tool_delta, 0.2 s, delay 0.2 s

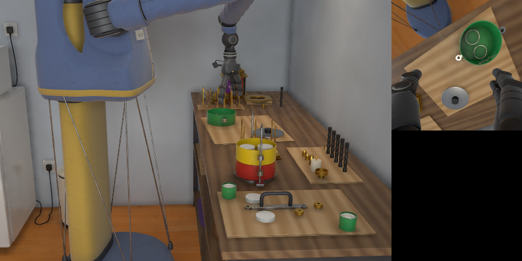R 159 508 2252, 1 100 0, 48 -1 88, 152, tips 0 -92 176, 15 90 178, -15 90 178. Base. Camera 677, 0 29 96, 100 0 0

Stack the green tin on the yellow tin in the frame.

R566565529499500515500i500500500m500500500 B500500500
